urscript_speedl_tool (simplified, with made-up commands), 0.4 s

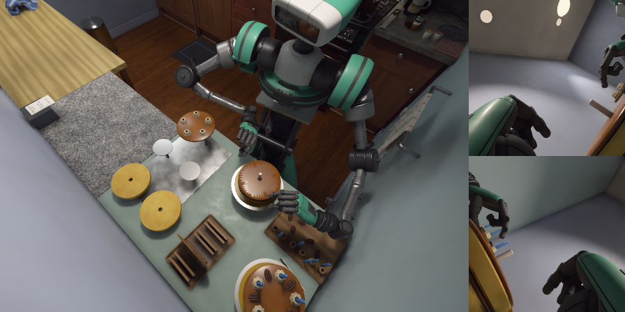R 43 715 419, -42 31 -85, 28 -85 -45, 19, tips 15 23 124, 15 71 125, 6 44 74, -10 40 66, -21 39 59. L 145 701 225, -90 40 17, 30 85 -42, 21, tips 15 -22 124, 15 -72 125, 6 -43 74, -10 -40 66, -22 -39 59. Base. Camera 887, 1 87 50, 100 -1 0

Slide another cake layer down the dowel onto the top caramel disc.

right: speedl(in_tool([-0.056, -0.007, 0.082, 0.27, 0.09, 0.18]), a=5)
right: rq_move(108)
right: set_thumb([0.000, -0.045, 0.001])
right: set_index([0.001, 0.045, -0.001])
right: set_middle([0.000, 0.000, 0.000])
right: set_ring([0.000, 0.000, 0.000])
right: set_little([0.000, 0.000, 0.000])
left: speedl(in_tool([-0.074, -0.058, 0.069, -0.42, -0.01, -0.59]), a=5)
left: rq_move(107)
left: set_thumb([0.000, 0.038, 0.000])
left: set_index([0.001, -0.040, 0.000])
left: set_middle([0.000, 0.000, 0.000])
left: set_ring([0.000, 0.000, 0.000])
left: set_little([0.000, 0.000, 0.000])
set_base([0.000, 0.000, 0.000])
